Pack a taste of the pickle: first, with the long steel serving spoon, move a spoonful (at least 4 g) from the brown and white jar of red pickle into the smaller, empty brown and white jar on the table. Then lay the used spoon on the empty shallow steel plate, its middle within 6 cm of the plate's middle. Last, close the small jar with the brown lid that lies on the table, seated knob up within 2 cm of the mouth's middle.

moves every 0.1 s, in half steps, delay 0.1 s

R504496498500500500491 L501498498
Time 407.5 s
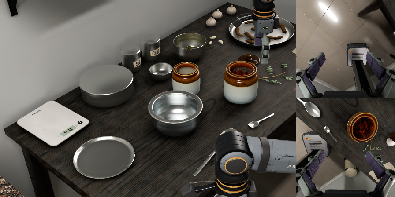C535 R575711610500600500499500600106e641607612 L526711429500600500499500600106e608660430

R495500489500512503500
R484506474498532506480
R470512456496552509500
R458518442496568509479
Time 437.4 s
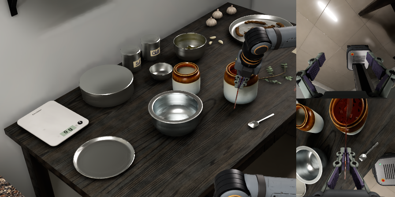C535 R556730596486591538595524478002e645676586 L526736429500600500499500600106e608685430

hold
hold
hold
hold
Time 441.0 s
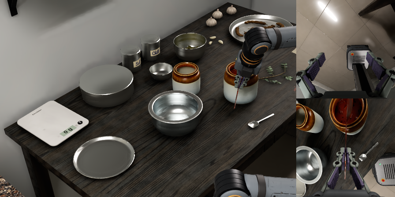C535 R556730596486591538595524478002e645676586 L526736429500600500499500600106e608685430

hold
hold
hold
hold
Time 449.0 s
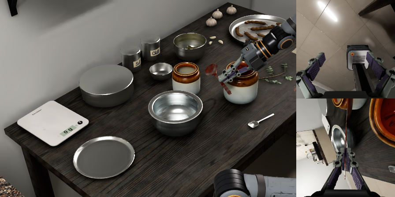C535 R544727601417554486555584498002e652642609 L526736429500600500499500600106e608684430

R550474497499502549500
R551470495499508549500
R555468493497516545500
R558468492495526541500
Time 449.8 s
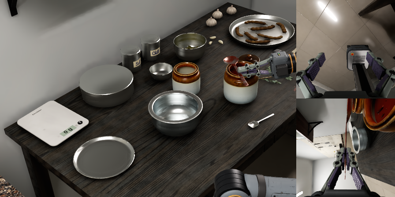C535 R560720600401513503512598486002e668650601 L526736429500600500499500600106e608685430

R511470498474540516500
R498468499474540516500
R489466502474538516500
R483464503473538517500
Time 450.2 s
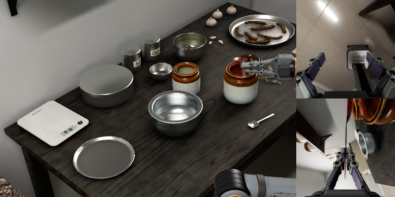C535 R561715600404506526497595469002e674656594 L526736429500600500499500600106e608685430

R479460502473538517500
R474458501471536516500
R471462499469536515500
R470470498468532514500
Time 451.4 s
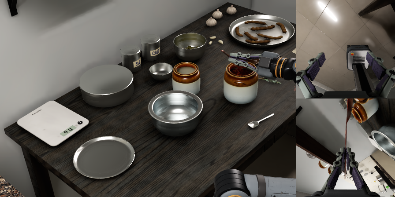C535 R552707600418508557467575443002e672671581 L526736429500600500499500600106e608685430

hold
R501498498
R500500500
hold
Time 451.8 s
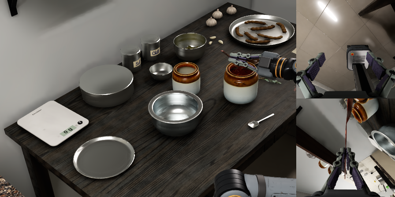C535 R552708600418508557467575443002e672672581 L526736429500600500499500600106e608685430

hold
hold
R503496500
hold
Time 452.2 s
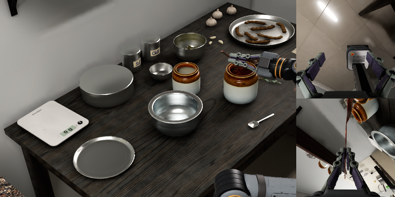C535 R551708600418508557467575443002e672672581 L526736429500600500499500600106e608685430

hold
hold
hold
hold
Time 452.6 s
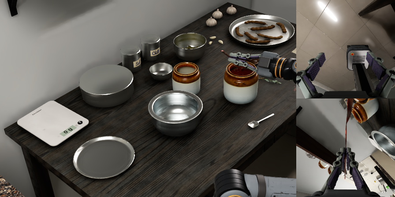C535 R552708600418508557467575443002e672671581 L526736429500600500499500600106e608685430

hold
hold
hold
hold
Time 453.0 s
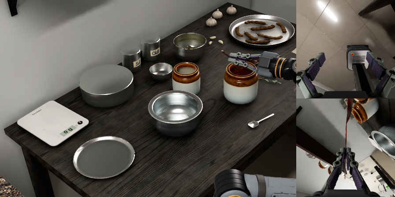C535 R552708600418508557467575443002e672671581 L526736429500600500499500600106e608685430

R507506508495500504500
R511516515487500508500
R516526522480500510500
R518530526478500513500
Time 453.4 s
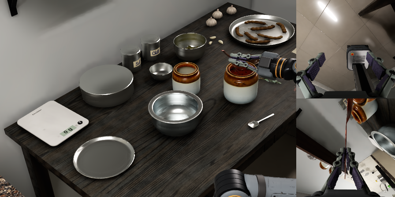C535 R552709601418509557466572440002e672671582 L526736429500600500499500600106e608685430

R518532526482500511500
R516530522486500509500
R513528517
R512526511
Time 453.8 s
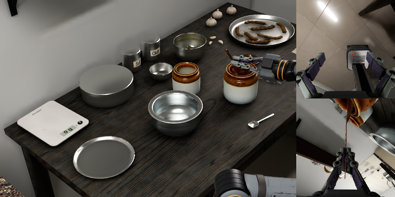C535 R555715606417509556462563433002e672669584 L526736430500600500499500600106e608685430

R509524509500502500500
R508524506501500498500
R506524505502500497500
R506524505505500496500
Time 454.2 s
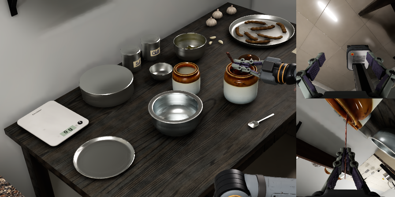C535 R556719607418509556461563433002e672671582 L526736429500600500499500600106e608685430

R506524505508500493500
R505524504510500493500
R503524502513500492500
R503522502514500491500
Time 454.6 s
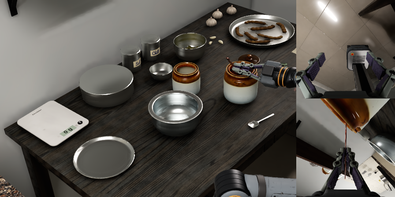C535 R556723608418509556464568436002e671673579 L526736429500600500499500600106e608685430

R503520502515500489500
R503518502515500489500
hold
R503508500508502496500
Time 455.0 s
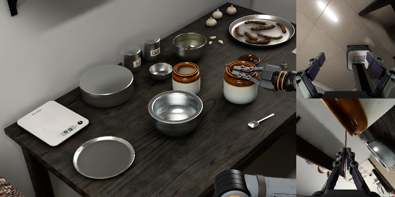C535 R556726608418509557468575442002e671676576 L526736429500600500499500600106e608685430

hold
hold
R503498500500500500500
hold
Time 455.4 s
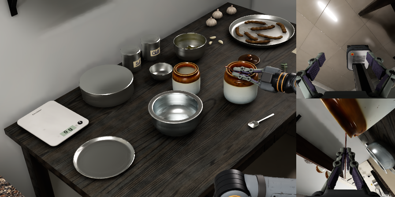C535 R556727608419508558468577444002e670677575 L526736429500600500499500600106e608685430

hold
hold
hold
hold
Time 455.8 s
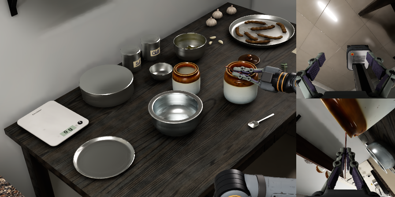C535 R556727608419508557468577444002e670677575 L526736429500600500499500600106e608685430

hold
hold
hold
R496500495506500495500
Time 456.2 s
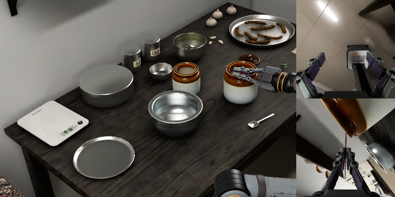C535 R556727608419508557468577444002e670677575 L526736429500600500499500600106e608685430

R492502487513500492500
R489502482518500489500
R488500479521500488500
R488498479521498488500
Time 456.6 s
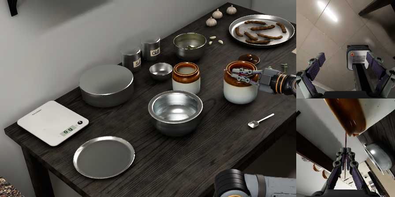C535 R555727606419508558472581449002e670678573 L526736429500600500499500600106e608685430

R489496477520498490500
R489496477518498489500
R489498477521500488500
R489502477522500487500
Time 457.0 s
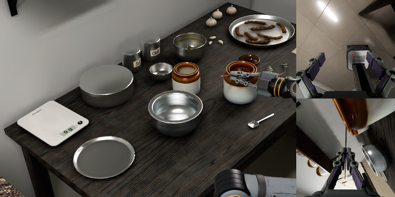C535 R553727603419507558477588459002e669681569 L526736429500600500499500600106e608685430

R489504477526500484500
R491508479529500484500
R493510480533498482500
R493512482534498480500
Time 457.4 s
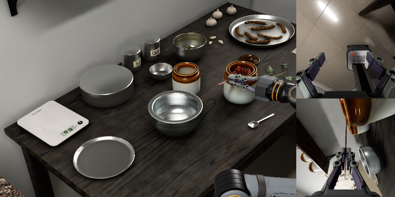C535 R551729600420505559485595472002e667683565 L526736429500600500499500600106e608685430

R495514486535498479500
R497514490538500478500
R498512493538500478500
R500512497537500480500
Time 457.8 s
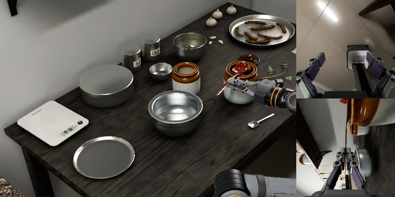C535 R550731598420501560497600495002e664686560 L526736429500600500499500600106e608685430

R503510500533500482500
R503506500522500487500
R503502500513500492500
hold
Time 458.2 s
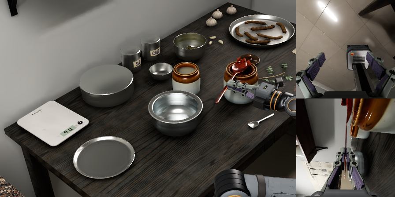C535 R550733598420499560505600508002e662687559 L526736429500600500499500600106e608685430

hold
hold
hold
hold
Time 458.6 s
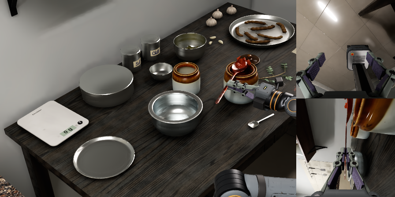C535 R550733598420499560506599510002e662687559 L526736429500600500499500600106e608685430

hold
hold
hold
hold
